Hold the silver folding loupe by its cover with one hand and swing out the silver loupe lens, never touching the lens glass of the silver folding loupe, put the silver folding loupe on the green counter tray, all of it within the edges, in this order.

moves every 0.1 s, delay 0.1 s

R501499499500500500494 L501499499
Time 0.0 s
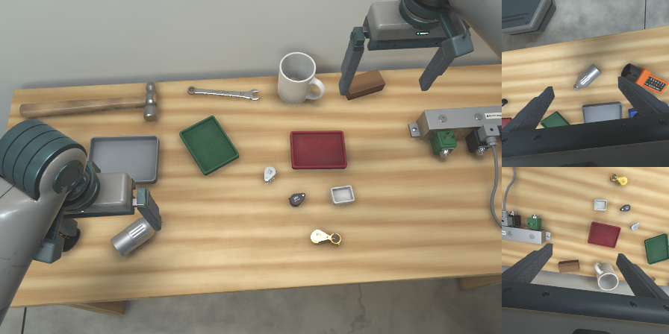C566 R558648353500600500400500494128e617614301 L445668297500600500400500494128e411635227

R501500498499499502500 L506499502
R500501496497497505482e505501500 L513500506e504496511
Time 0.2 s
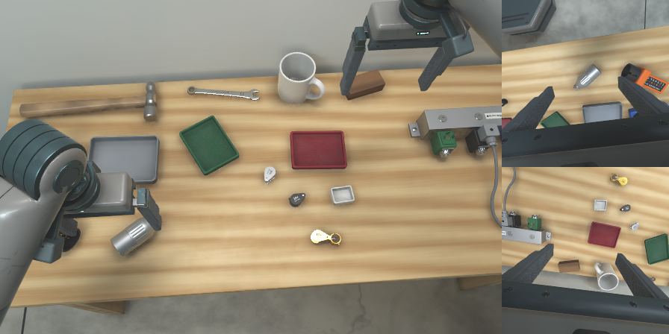C566 R558648353500600500400500494122e617614301 L445668297500600500400500494128e412635227

R500503494494493510500e514502501 L528501515500498500500e508492522
R500505492491489516482e522501502 L545502525500496500500e513487534
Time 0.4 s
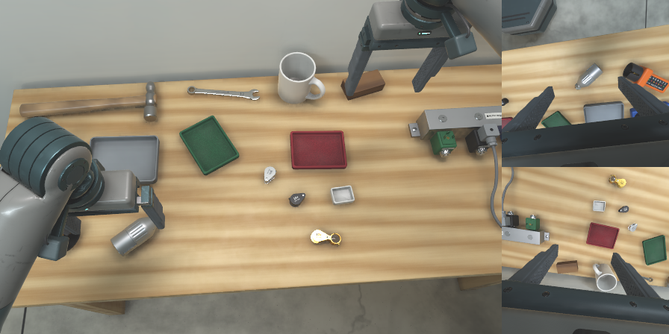C566 R558649352497600498400497492107e618614301 L447668299500600500400500494128e412635228

R500505492488486522500e527502502 L559505533500492500500e520483546
R500504493487485526483e527505501 L566507538500487500492e525478552
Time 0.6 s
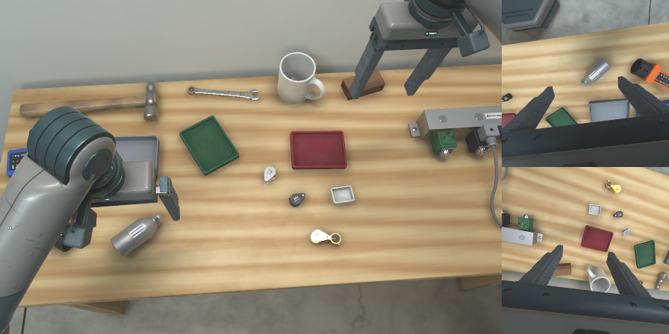C566 R557650351488599492402487486089e621614301 L454669303500600500400500491128e414632233

R500503493487485529500e523513500 L568509539501481500500e529474554
R499502493488485530482 L567511539501476500475e534482553
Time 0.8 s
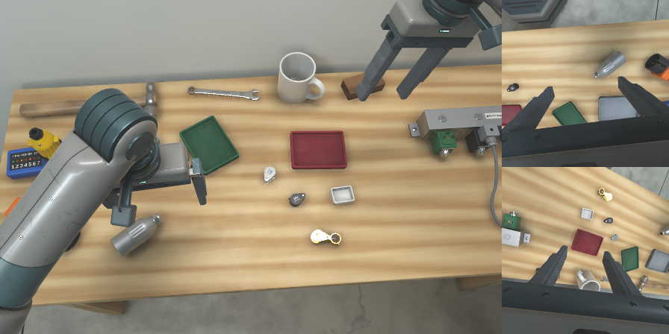C566 R557651350475595483406472479071e626615301 L465670310500600499401500483128e418629242

R498502492489485531500 L566513538501471500500e539493552
R499503493490485532487 L565516537501467500460
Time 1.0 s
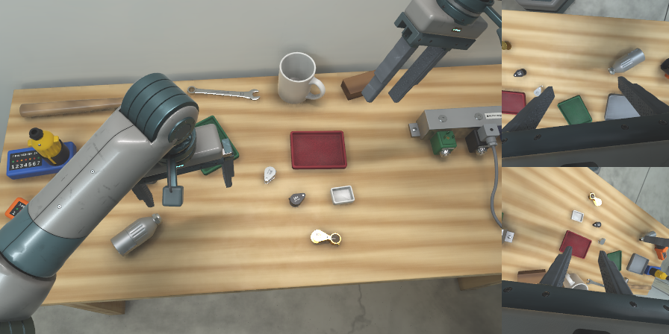C566 R557651349461588474415454474053e630618301 L476672316499600499405499470128e423625250

R499504492492487531500 L563520535501463500460
R499504493493489529496 L560525534501460500460
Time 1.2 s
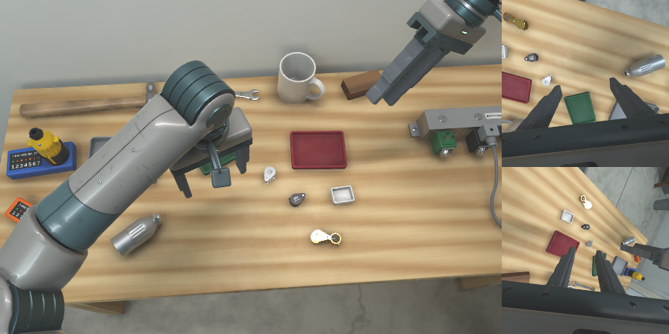C566 R556652348448578465427438470040e632622300 L487675322499600499412499452087e430625259

R499504492495492523500 L555530530501459499500
R499503492497495516500 L550536527501460499494
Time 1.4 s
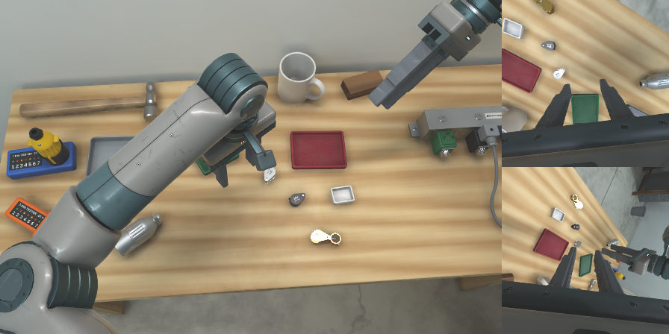C566 R556653347438567459441426468036e633628300 L497680328499600499426499433056e438628266

R499502493499497509500 L540539522501467500500
L529541515501477500500
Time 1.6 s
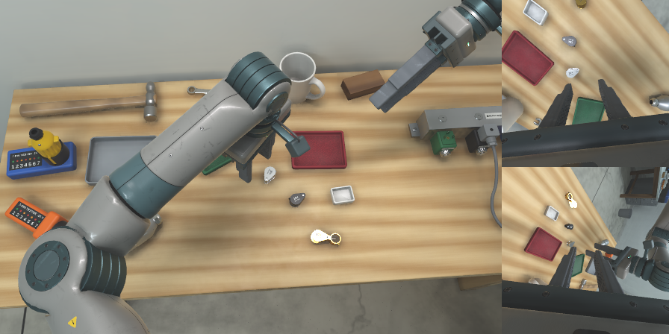C566 R556653346434561456449421468036e633631299 L505686333500600499443499418052e445631271

R501500497500499502500 L517535509
L508527504501495500500
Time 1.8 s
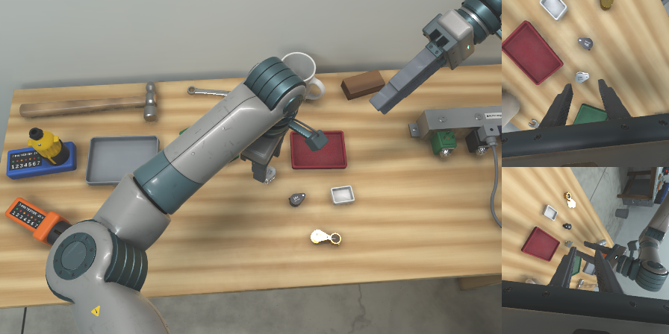C566 R556654346433559456451419467036e634633299 L510693335500600499454499411052e451635274

L503515501
hold
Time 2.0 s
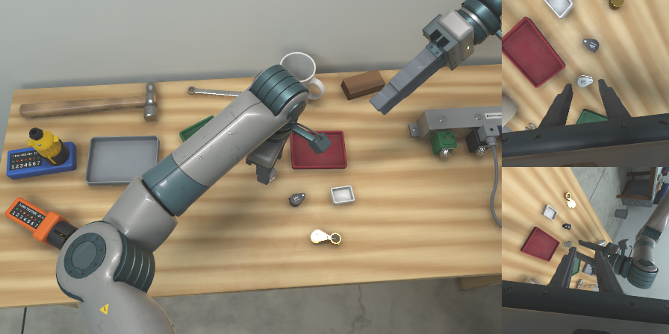C566 R556654346432559456451419467036e634633299 L511697336500600499456499410052e453638275

hold
R500499499
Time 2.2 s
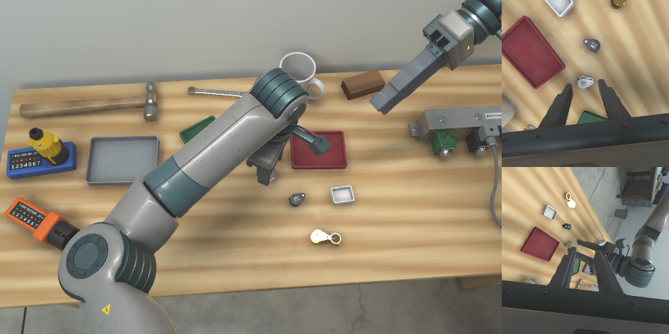C566 R556654346432559456451419467036e634633299 L511698336500600500457500410052e453639275

hold
hold
hold
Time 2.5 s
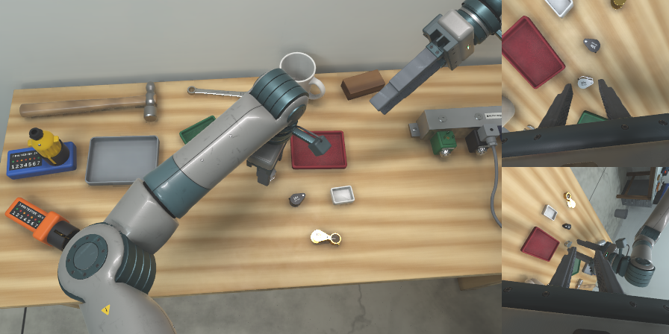C566 R556654346432559456451419467036e633633299 L511698336500600500456500410052e453640274

hold
R501498497
R501498496 L501498498
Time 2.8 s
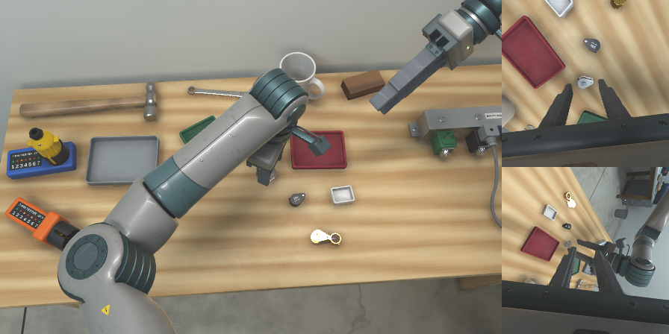C566 R556654346432559456451419467036e633633299 L511698336500600500456500410052e453640274

hold
hold
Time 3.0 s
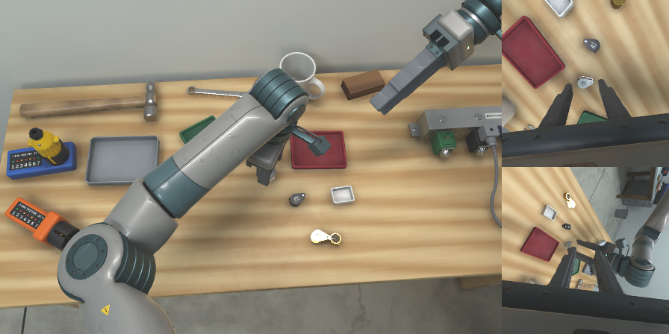C566 R556654346433559456451419467036e634633299 L511698336500600500456500410052e453640274

hold
L500502499501499500500
L499506500
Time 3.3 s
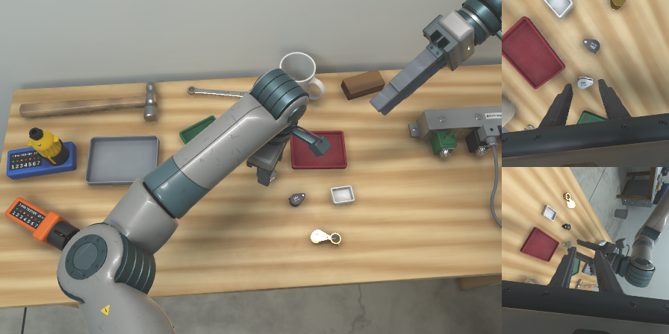C566 R556654345432559456451419467036e634633299 L511698336500600500456500410052e453640274

L499512500
L499516500
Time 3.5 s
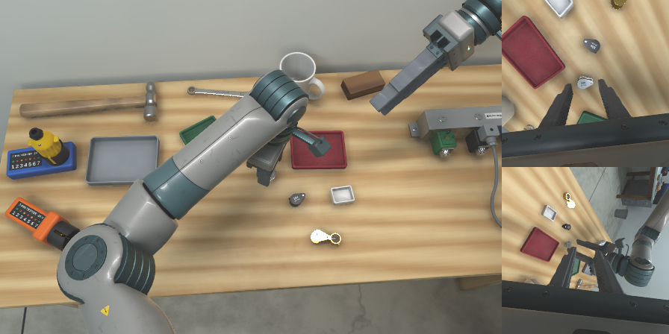C566 R556654345432559456451419467036e634633299 L511699336500600500457500410052e453640274

L500517499
L501517499e502506499
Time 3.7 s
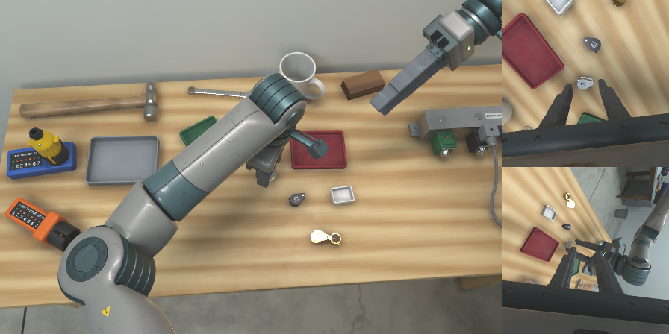C566 R556654345432559456451419467036e634633299 L511701336500600500457500410052e453641274

L501514499
L500511499
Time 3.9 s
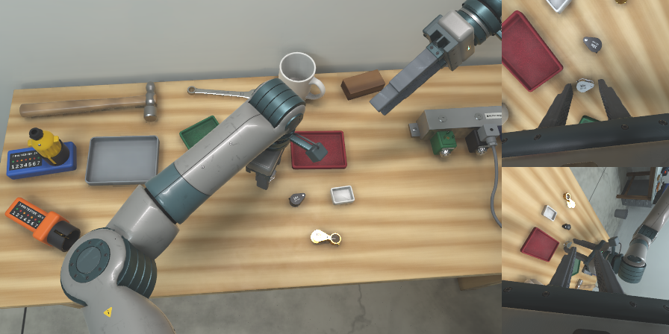C566 R556654345432559456451419467036e634633299 L511705336500600500457500410052e453643273

L500507499
L500504499
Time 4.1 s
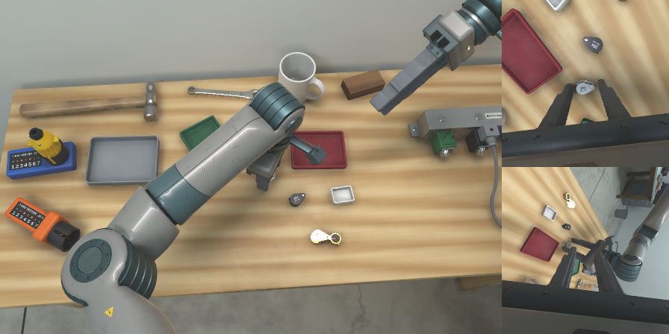C566 R556654345432559456451419467036e634633299 L511707336500600500457500410052e453643273

hold
hold
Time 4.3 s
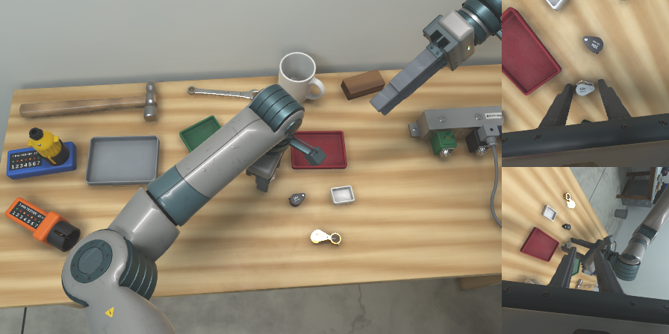C566 R556654345432559456451419467036e634633299 L511708336500600500457500410052e453644273

hold
L501499499500500499475
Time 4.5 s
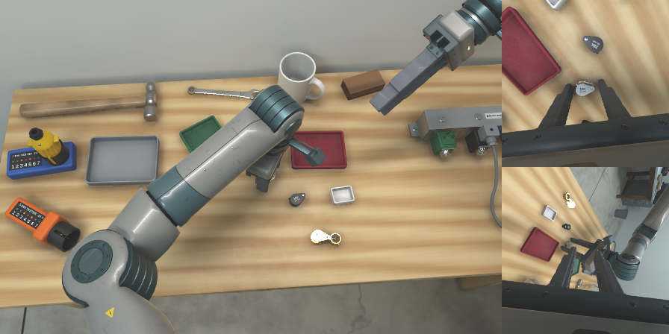C566 R556654345432559456451419467036e634633299 L511708336500600501457500410052e453644273

hold
hold
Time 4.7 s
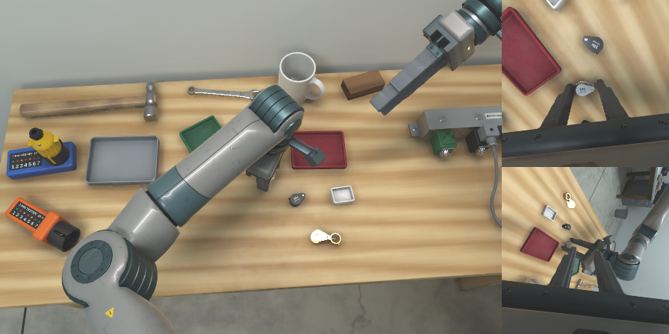C566 R556654345432559456451419467036e634633299 L511708336500600500457501410035e453644273

hold
hold
L500499499500500500492
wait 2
R497499496 L501493499
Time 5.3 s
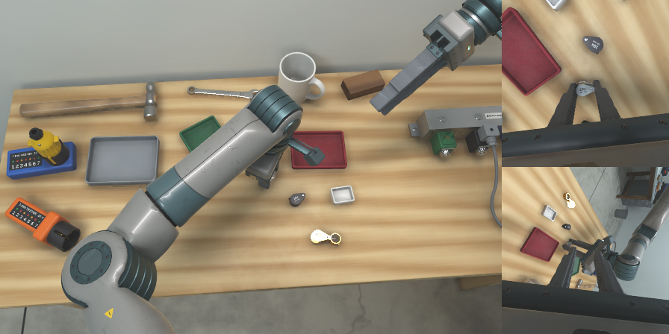C566 R556654345432559456451419467036e634633299 L511708336501600500457501410034e453644273

R492500493 L501485499500501500500
R483503487 L501471499502508499500
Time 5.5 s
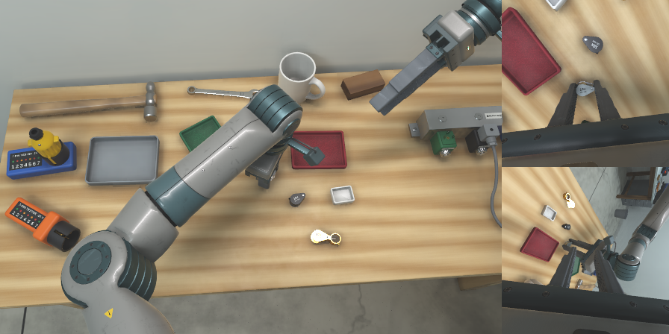C566 R555654345432559456451419467036e634634299 L511707336501600500457501410034e453644273

R476506482 L500461498504518497500
R470509478 L500460497507531494500
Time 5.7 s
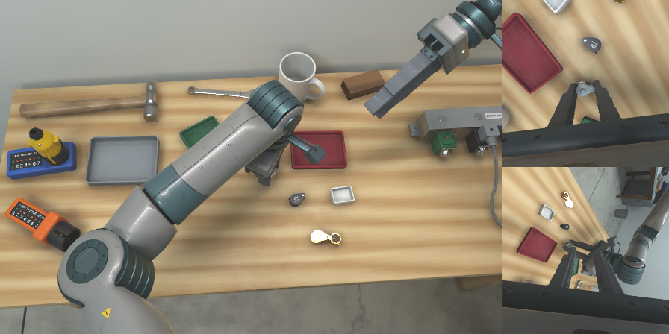C566 R553654343432559456451419467036e634635298 L511703336501600501453502412034e452642273

R468511477 L500465496509541492500
R467513477 L500473494511547492500
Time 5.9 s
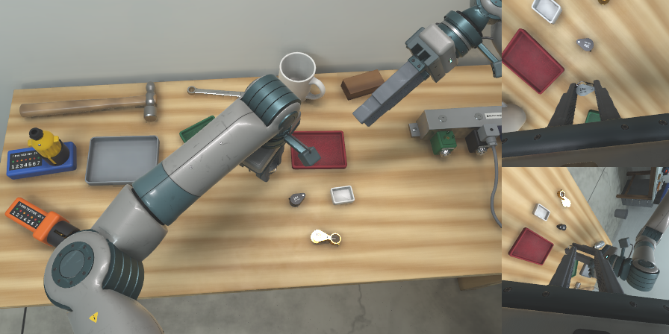C566 R547656340433559456451419467036e633638298 L511696336505600505438507422034e449639272

R467516477e488516495 L500478494514549492500e473494481
R468517478499500500500 L500482493516550493500e472496477
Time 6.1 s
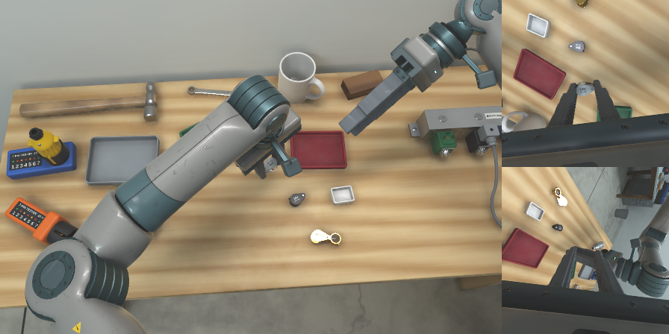C566 R542658336433559456451419467036e631641297 L511692335512599509420515442034e445638269

R469518478 L500484492518550494500e472497475
R469518478 L500486490520549496500
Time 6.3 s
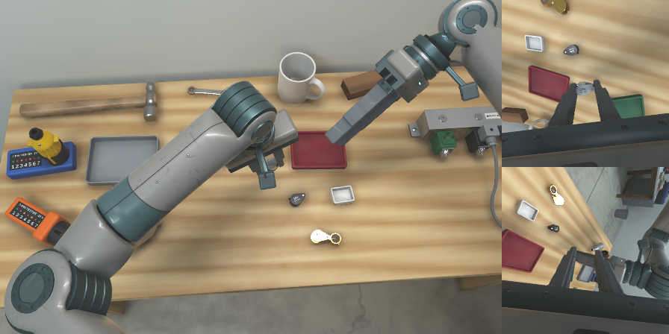C566 R536661333433559455451419468036e629644296 L510689334520597514408523469034e440637265

R470519478 L500488489522549497500
R471520478 L500489487524548499500
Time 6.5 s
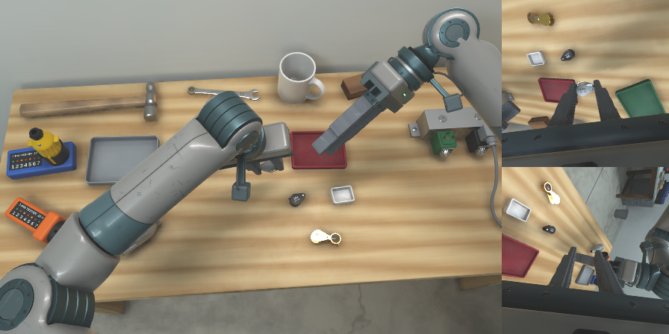C566 R531665330433559455451419468036e627647295 L510687332526595518404527499034e435636261

R471521479 L500490485525547500500
R472521479 L499492481526546501500
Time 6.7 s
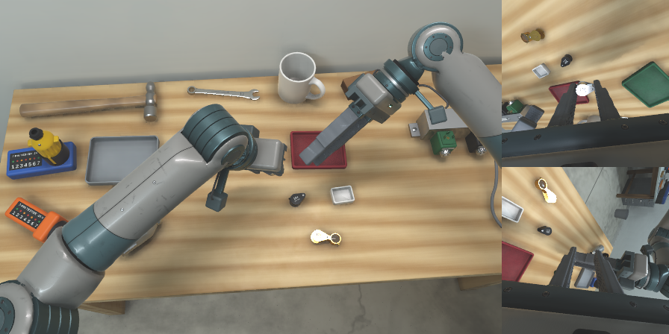C566 R526668326433559455451419468036e625650294 L510685330533592523408526529034e430637256

R473521480 L499493477527544501500
R477519482 L498496471526539502500
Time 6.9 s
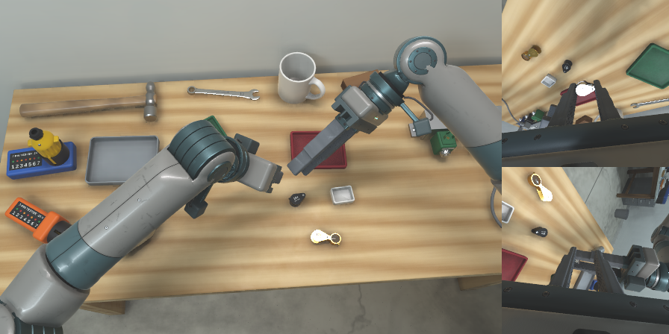C566 R521672323433559455451419468036e622653293 L510684327539588527419519556034e426637251

R480516485 L498498467522531502500
R487511489 L498499470515520501500
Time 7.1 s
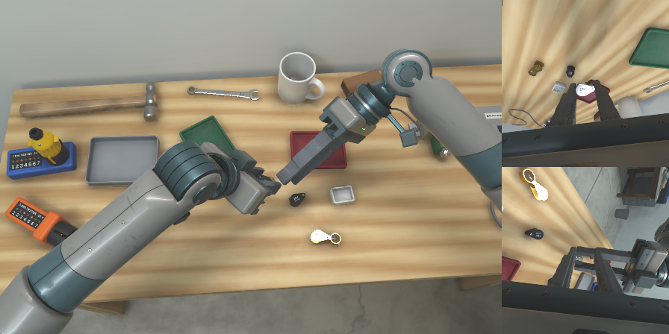C566 R516675320433559455451419468036e620655291 L509684323545584531434508574034e421638244

R491507492 L499501477508511501500
L500501486
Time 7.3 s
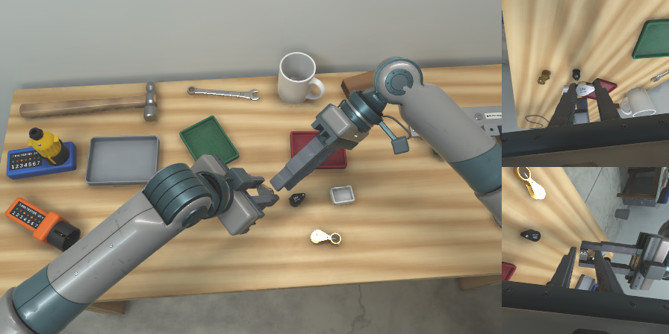C566 R514677318433559455451419468036e618657290 L509684318548582532442501582034e417638237

L501500494501502500500
hold
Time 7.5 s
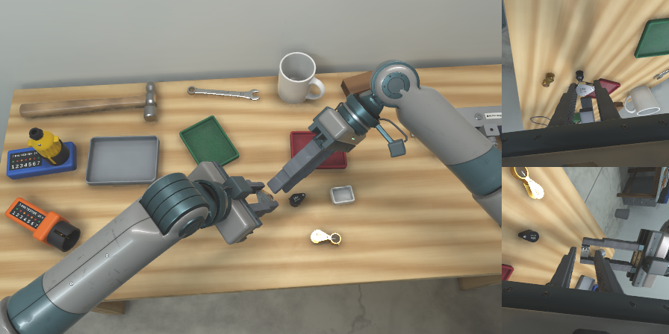C566 R513678318433559455451419468036e618658290 L508684316548581533444500583034e416638235

L501499499
hold
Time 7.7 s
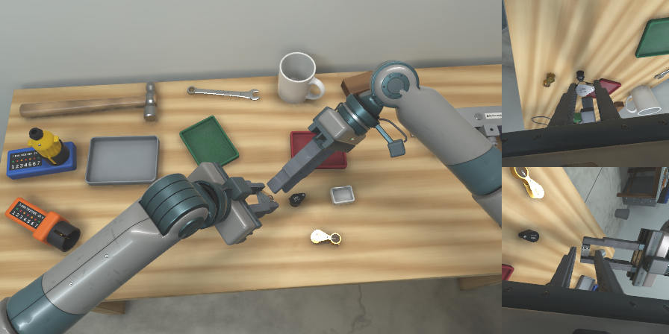C566 R513678318433559455451419468036e618658290 L508684316549581532445500583034e416638234

hold
R501499499
hold
R502499500
L502499499
hold
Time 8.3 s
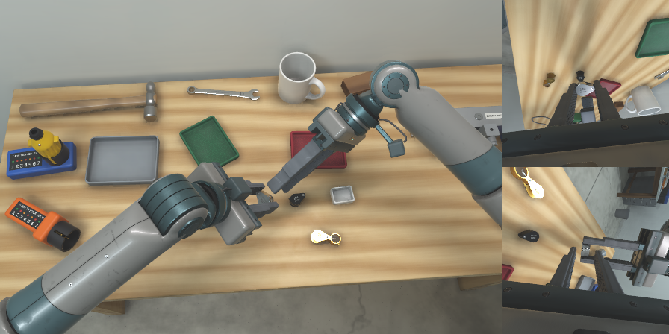C566 R513678318433559455451419468036e618658290 L508684316549581532445500583034e416638234

hold
hold
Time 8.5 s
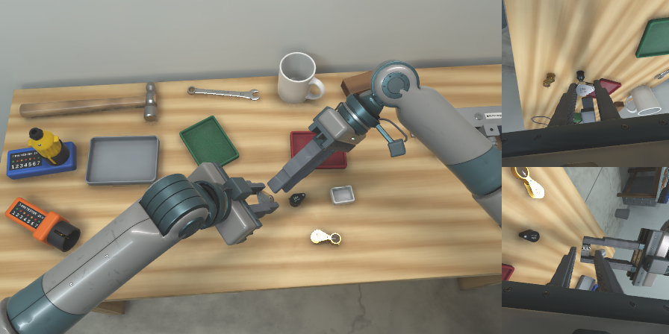C566 R513678318433559455451419468036e618658290 L509684315549581532445500583034e416638234

R499501497500501501500
R496504495501501501500
R493508492
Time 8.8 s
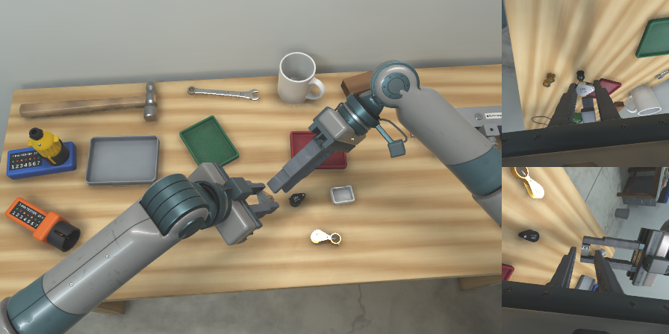C566 R513679318432559455451419468036e618658290 L509684315549581532445500583034e416638234

R490509491
R489509490
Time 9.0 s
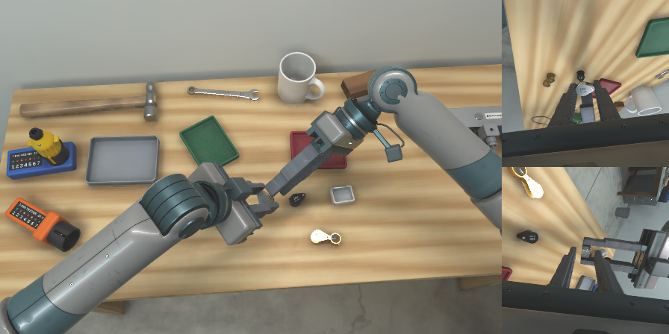C566 R512680317432559456451419468036e618659289 L509684315549581532445500583034e416638234

R491508491
R494506493
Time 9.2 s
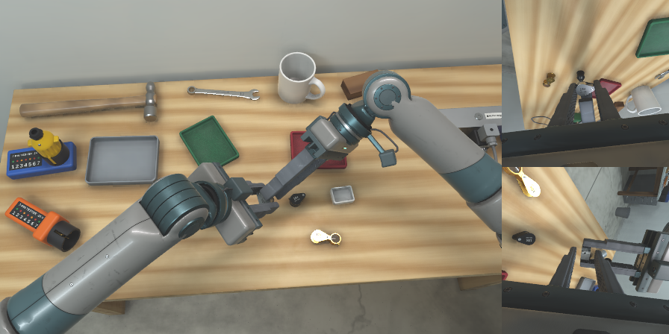C566 R510682315432559456451419468036e617661288 L509684315549581532445500583034e416638234

R496504496
hold
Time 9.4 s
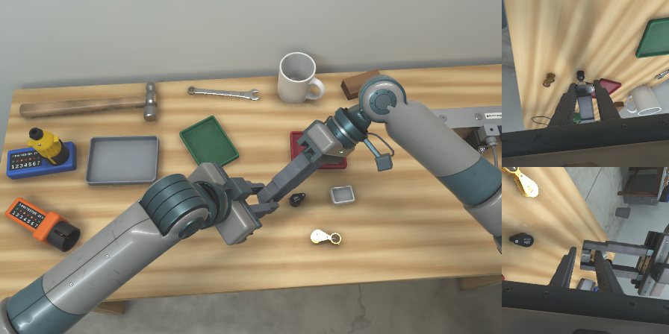C566 R509683314432559456451419468036e616661288 L509684315549581532445500583034e416638234

hold
hold
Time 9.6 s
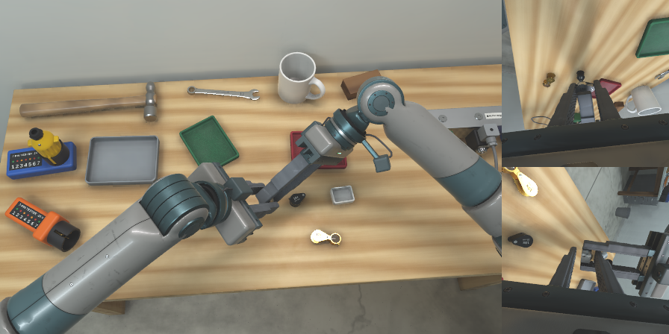C566 R508683314432559456451419468036e616662288 L509684315549581532445500583034e416638234

R501499498500501500464
hold
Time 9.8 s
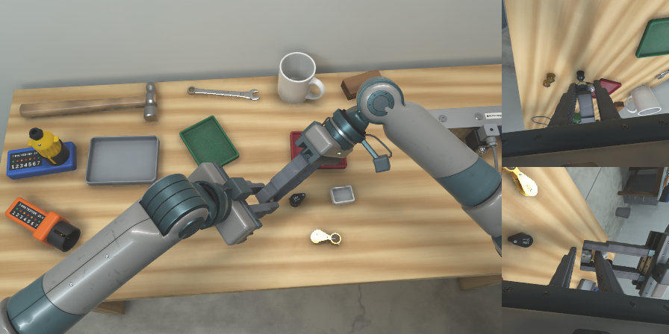C566 R508684314432559456451419468036e616662288 L509684315549581532445500583034e416638234

hold
R501499500
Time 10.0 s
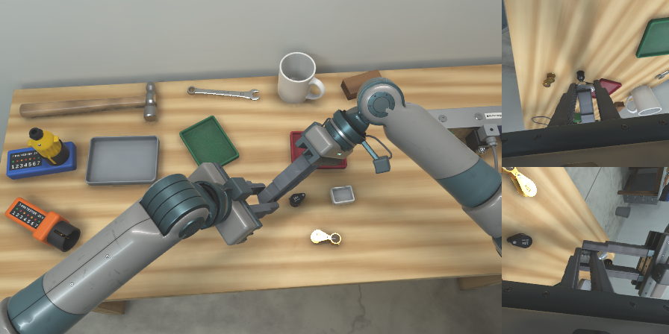C566 R508683314432559456451419468017e616662288 L509685315549581532445500583034e416638234

hold
hold
hold
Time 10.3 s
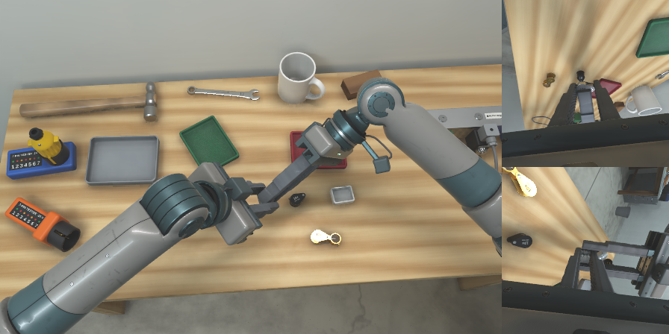C566 R508683314432559456451419468017e616662288 L509685316549581532445500583034e416638234

hold
L501498499500500500510
L501498499500500500509
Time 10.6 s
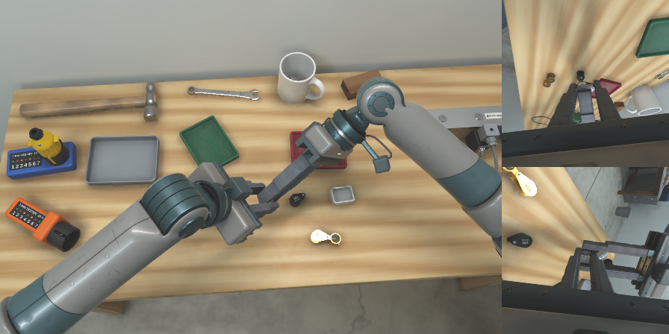C566 R508683314432559456451419468017e616662288 L509685316549581532445500583034e416638234

hold
hold
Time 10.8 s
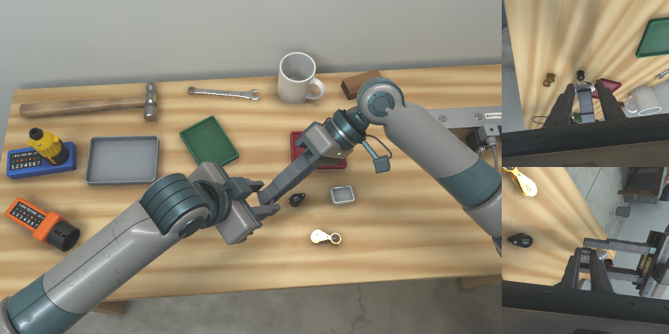C566 R508684314432559457451419468017e616662288 L509684316549581532445500583043e416638234

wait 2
L497501498501500501500
L493503496
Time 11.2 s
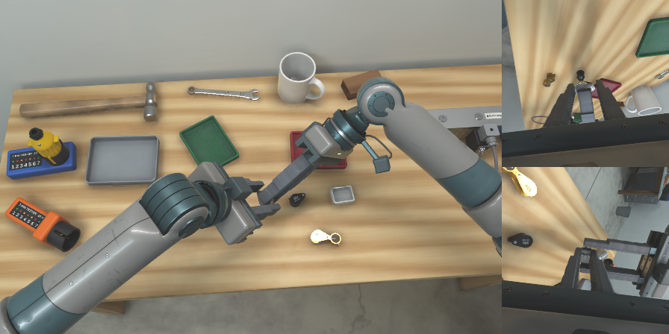C566 R508684314432559457451419468017e616662288 L509684316549581532445500583043e416638234

L491505495
L491505496501501500500
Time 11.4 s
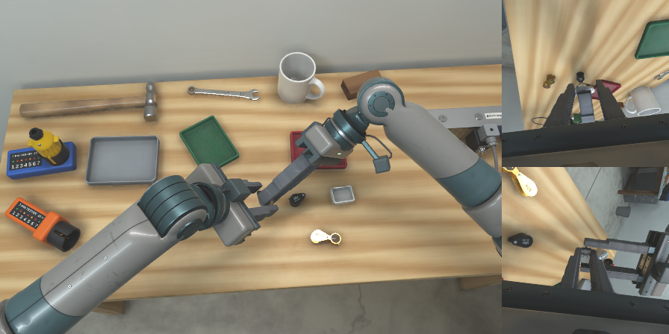C566 R508684314432559457451419468017e616662288 L507685315548581533445499583043e415638233

L493504498
L495503499
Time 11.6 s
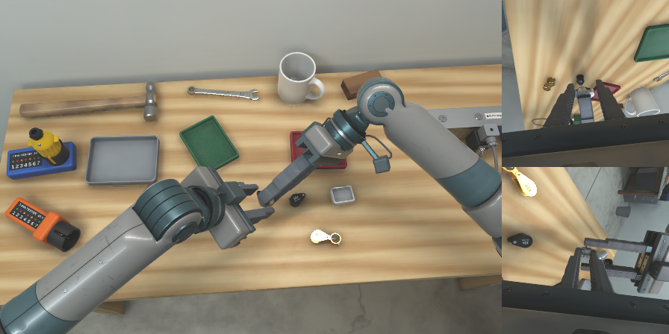C566 R508683314432559457451419468017e616662288 L506686314549581533445499584043e414638232

L496502499
L496502499
